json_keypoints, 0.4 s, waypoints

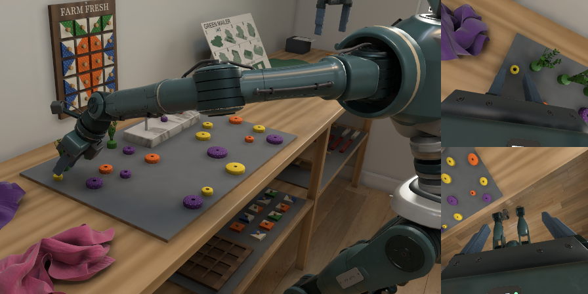R 396 -130 1143, 0 0 -100, 0 -100 0, 110. L 550 644 853, 50 28 -82, 48 -87 0, 37. Base. Camera -382 1031 1366, 66 -63 -42, -67 -74 6
{"right": {"points": [395.6, -130.3, 1263.0, 395.6, -65.2, 1143.1, 395.5, -195.2, 1142.9]}, "left": {"points": [490.0, 610.2, 951.2, 564.1, 618.8, 853.0, 536.6, 668.4, 853.0]}, "base": [0.0, 0.0, 0.000]}

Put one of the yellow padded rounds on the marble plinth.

{"right": {"points": [395.7, -130.3, 1263.0, 395.6, -65.2, 1143.0, 395.6, -195.2, 1142.9]}, "left": {"points": [507.7, 619.5, 926.0, 581.6, 628.1, 827.7, 554.2, 677.7, 827.7]}, "base": [-0.1, -0.1, 0.000]}
